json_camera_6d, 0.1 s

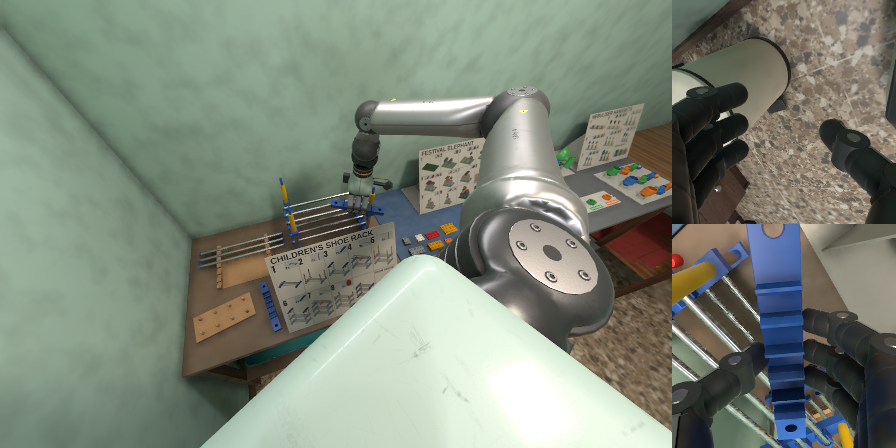R 77 -65 787, -2 62 79, -20 77 -61, 20, tips 0 -19 144, 23 19 146, 0 19 146, -23 19 146. L -76 1044 566, 2 89 46, 25 -45 86, 50, tips 0 34 145, 23 -33 147, 0 -33 147, -23 -33 147. Base. Head -41 52. Camera 1616, 0 -62 -78
{"right": {"position": [0.077, -0.065, 0.787], "rotation": [0.979, 0.171, -0.113, -0.204, 0.768, -0.606], "gripper": 0.020, "thumb": [0.000, -0.019, 0.144], "index": [0.023, 0.019, 0.146], "middle": [0.000, 0.019, 0.146], "ring": [-0.023, 0.019, 0.146]}, "left": {"position": [-0.076, 1.044, 0.566], "rotation": [-0.968, -0.095, 0.232, 0.249, -0.450, 0.857], "gripper": 0.050, "thumb": [0.000, 0.034, 0.145], "index": [0.023, -0.033, 0.147], "middle": [0.000, -0.033, 0.147], "ring": [-0.023, -0.033, 0.147]}, "base": [0.000, 0.000, 0.000], "head": [-0.722, 0.901]}

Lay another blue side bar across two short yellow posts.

{"right": {"position": [0.085, -0.112, 0.779], "rotation": [0.878, 0.384, -0.285, -0.478, 0.686, -0.548], "gripper": 0.005, "thumb": [0.000, 0.007, 0.131], "index": [0.023, 0.004, 0.140], "middle": [0.000, 0.003, 0.140], "ring": [-0.023, 0.003, 0.140]}, "left": {"position": [-0.076, 1.044, 0.566], "rotation": [-0.968, -0.094, 0.232, 0.250, -0.451, 0.857], "gripper": 0.050, "thumb": [0.000, 0.035, 0.145], "index": [0.023, -0.033, 0.147], "middle": [0.000, -0.033, 0.147], "ring": [-0.023, -0.033, 0.147]}, "base": [0.000, 0.000, -0.001], "head": [-0.721, 0.900]}
